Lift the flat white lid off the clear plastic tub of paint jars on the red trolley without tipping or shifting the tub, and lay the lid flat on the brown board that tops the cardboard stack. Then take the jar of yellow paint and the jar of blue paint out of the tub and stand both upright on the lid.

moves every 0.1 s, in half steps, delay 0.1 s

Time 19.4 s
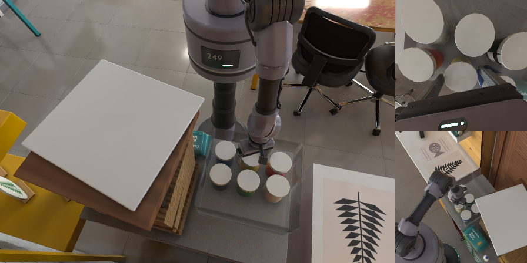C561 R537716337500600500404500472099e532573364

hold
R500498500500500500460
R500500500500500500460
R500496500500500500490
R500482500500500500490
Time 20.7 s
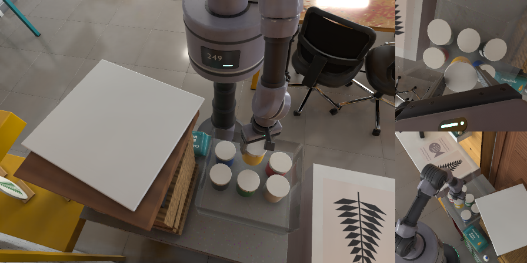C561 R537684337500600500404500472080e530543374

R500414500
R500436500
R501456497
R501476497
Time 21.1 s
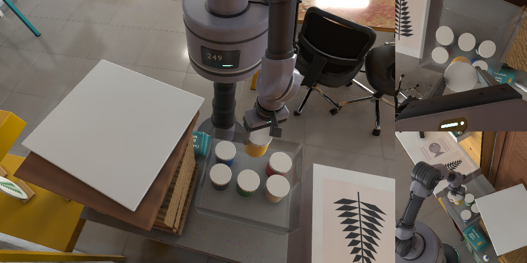C561 R537669337500600500404500472080e529534379

hold
hold
hold
R500472500
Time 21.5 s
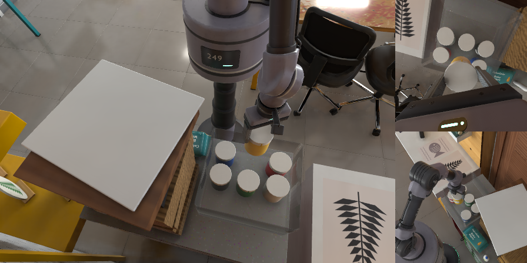C561 R537667337500600500404500472080e529532381

R500446500
R499420503
R501402502
R500392500
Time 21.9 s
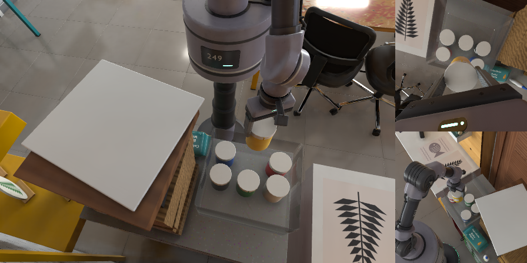C561 R537651337500600500404500472080e527523389

R500390500
R501388497
R501388497
R500388500
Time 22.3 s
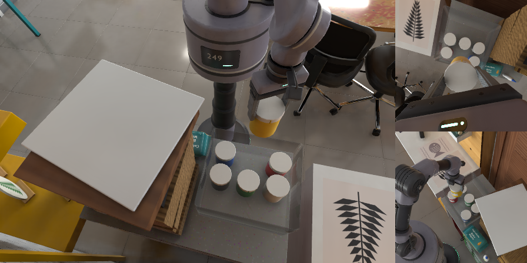C561 R537630337500600500404500472080e526515398

R499388498
R497388495
R490390492
R473396490500506500500
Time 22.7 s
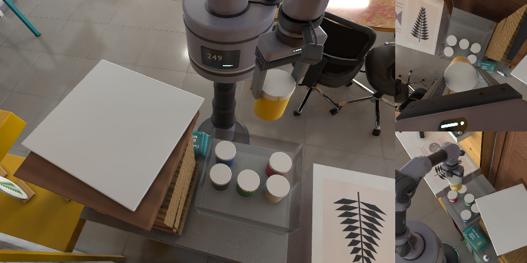C561 R536603337500600500404500472080e523507410

R452406493500512500500
R428424496500516500500
R408446498500520500500
R396470496498522501500
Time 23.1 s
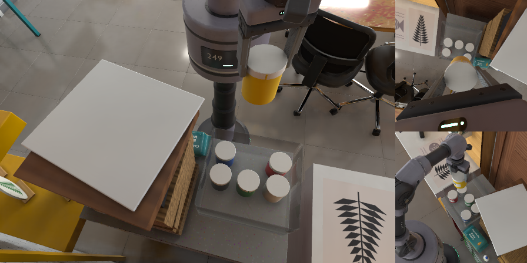C561 R524588336501600501402501481080e519506413

R391488496498524501500
R390498497499524503500
R389502496501524502500
R388502494501524502500
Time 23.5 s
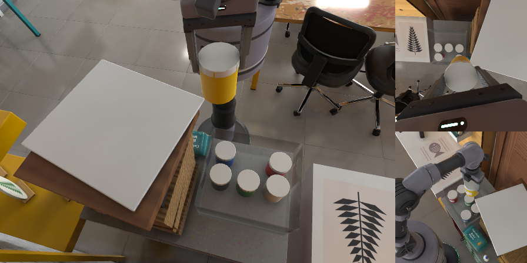C561 R498586335501600500400501501080e510506413

R388502494499526503500
R388502494499526503500
R388502494499524503500
R389502493499524503500
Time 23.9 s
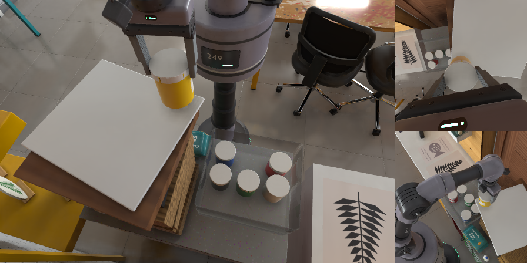C561 R474587334501600500402501520080e501510407

R389504493499524503500
R388504494498524501500
R388502494498524501500
R390502495499524503500
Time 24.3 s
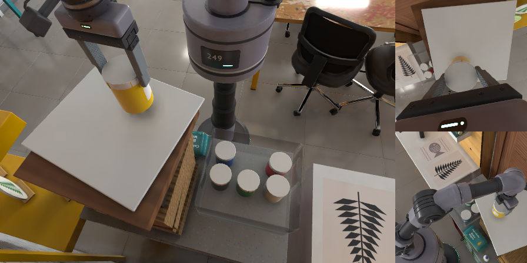C561 R450588332501600500407501537080e489517401

R397506495499522503500
R414514495499518503500
R432522495499514503500
R460530498498510501500
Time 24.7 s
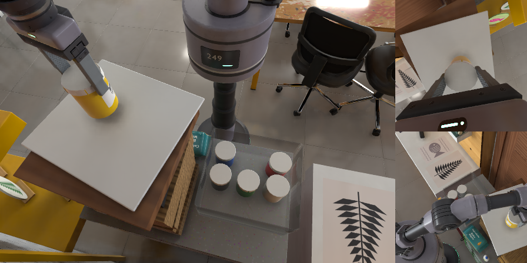C561 R433591331500600500413500548080e480526396

R482534501
R494524501
R500514500
hold
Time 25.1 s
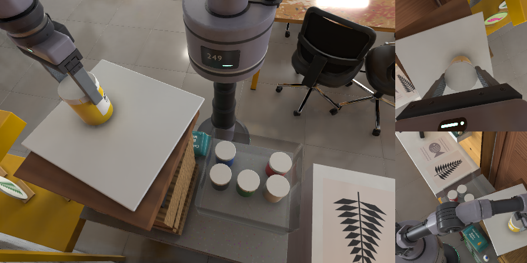C561 R429597331500600500414500551080e477529395

hold
R501502502
hold
hold
R500502500500500500523
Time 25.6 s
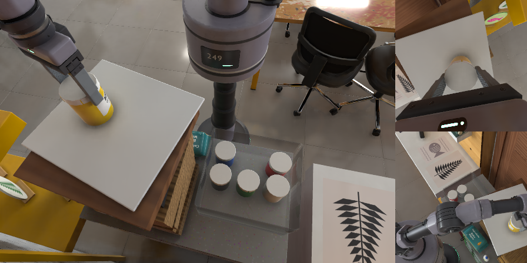C561 R429597331500600500414500551080e477529395

hold
R500500500
hold
R500498500
R500494500
R500478500
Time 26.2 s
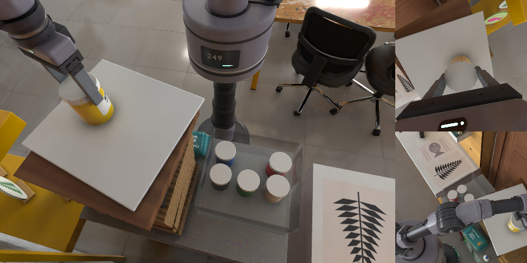C561 R429597331500600500414500551080e477529395

R503460501
R516452500498496501500
R532452500496490500500
R548470502495484499500
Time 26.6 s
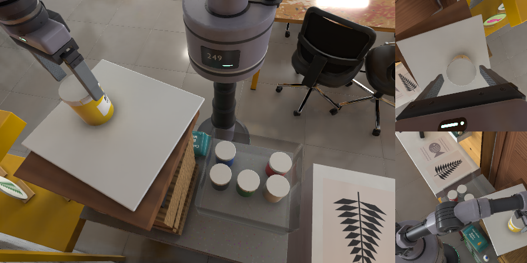C561 R431589331500600498413500549103e479526397

R558492503492482498500
R567502503490480499497
R574504503490476499500
R584504502487472498500
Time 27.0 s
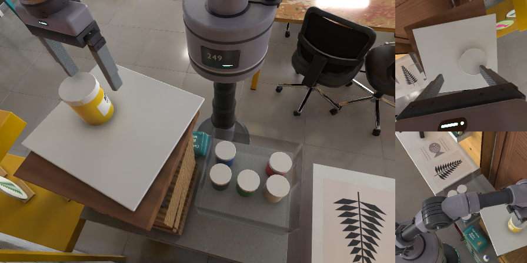C561 R442587331500600493408503538103e486518402

R592504502486470496497
R600504504485468497500
R603504505485468497500
R605504506485468497500
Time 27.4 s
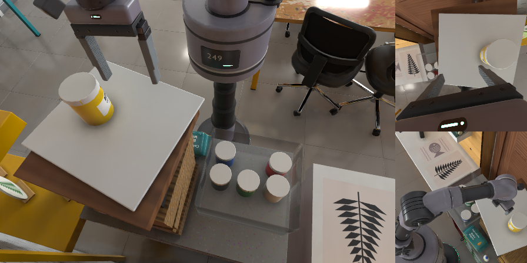C561 R465588332504598482401506513098e500507415

R606504503485466497497
R606504503485464497500
R606504503485464495500
R607504505485466495500
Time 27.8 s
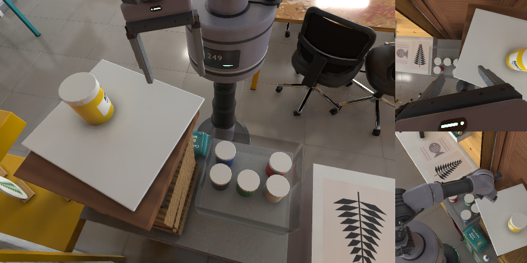C561 R485589333509596473401507490095e507503423

R606506503485466497497
R608508502485466497500
R608512499485466495500
R603526498489466497500
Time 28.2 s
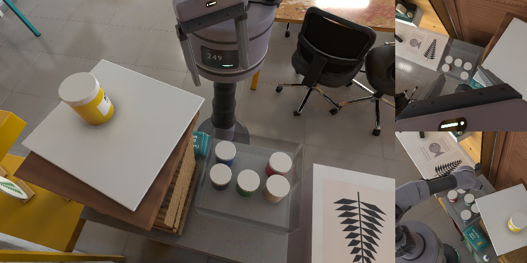C561 R508591334518592466407505464092e512500430

R597542499491468501500
R583564503497472502500
R562582508502478503500
R540596509506486506500
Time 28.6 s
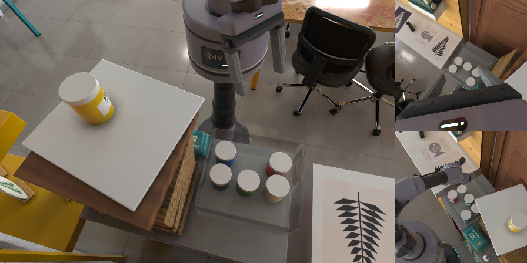C561 R530602334525591466418501442092e516501425

R522604510510492508500
R510608508512496509500
R501608506513498511500
R498610504513498511500
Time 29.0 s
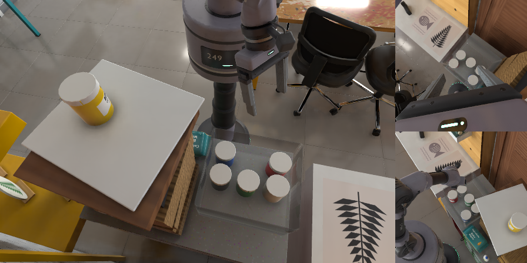C561 R535625336520595475422500438092e518507410

R495610503513500511500
R495608503514502513500
R495608503514500513500
R490610503514502513500
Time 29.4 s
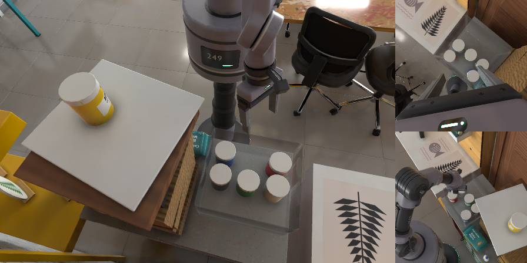C561 R534649337512598486422500438092e522519392

R482608506513504511500
R466602509511508510500
R450594513510512508500
R442582515507514508500
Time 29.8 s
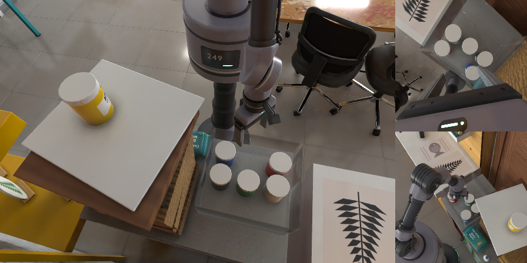C561 R529671339504600495419501441092e522534378

R442570515506514506500
R453552511505512504500
R468536509502508503500
R484518505
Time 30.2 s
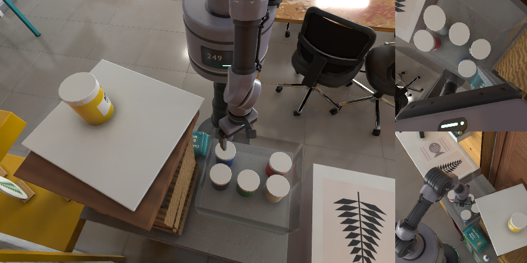C561 R518685342501600500414501449092e517543372

R496506500501502502500
hold
hold
R488514503498504501500
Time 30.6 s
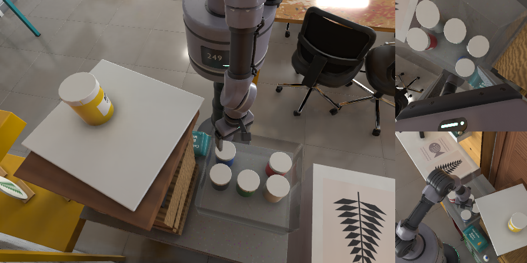C561 R517686342500600500414500450092e517544372

R475530505498508501500
R475548505500506500500
R483564503500504500500
R494570501
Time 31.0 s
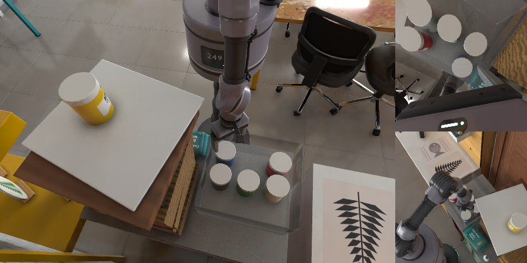C561 R513692343500600500412500453092e514549369

R498568501
R500556500
R500542500
R500534500
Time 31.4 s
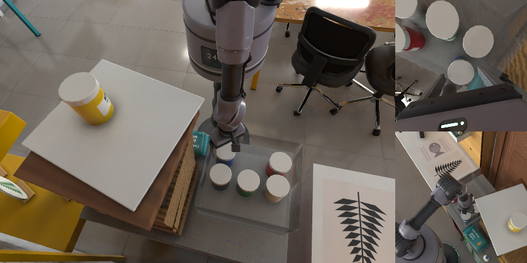C561 R512708343500600500411500454092e513564364

R501532502
R500530500
R499524498
R500514500
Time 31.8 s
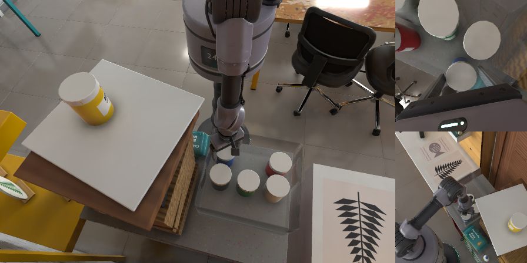C561 R512714343500600500411500454092e513568363

hold
hold
R500500500500500500460
R500500500500500500460
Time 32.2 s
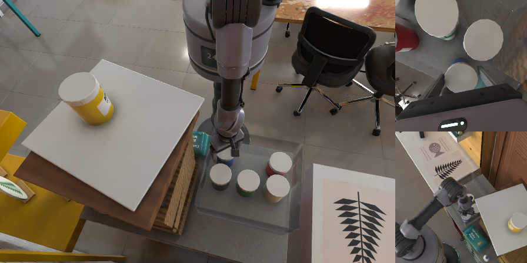C561 R512716343500600500411500454092e513570363

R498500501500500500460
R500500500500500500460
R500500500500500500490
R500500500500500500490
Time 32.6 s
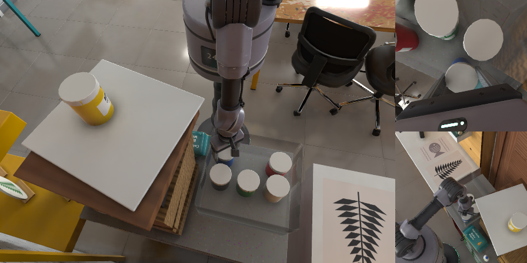C561 R512716343500600500411500454080e513570363

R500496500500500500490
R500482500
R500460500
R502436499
